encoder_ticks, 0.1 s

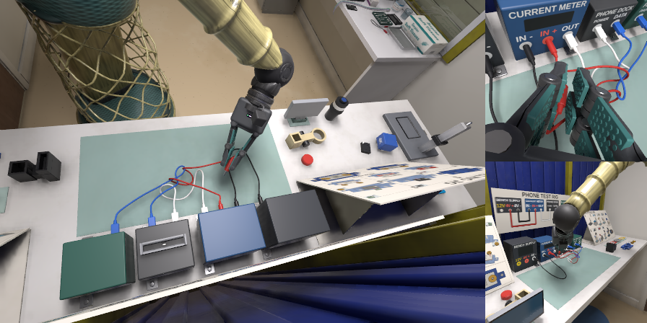R joints 122 5 34 87 -83 -79 -43, 860 -144 917, 22 -68 -70, -95 -31 0, 10. Torso joints 569. Base. Camera 980 -389 1426, -17 45 -88, 73 65 20
3436,2110,2440,3039,1106,1144,1557,10,569,0,0,2048

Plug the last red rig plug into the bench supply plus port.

3430,2081,2430,3025,1042,1178,1521,0,569,0,0,2048
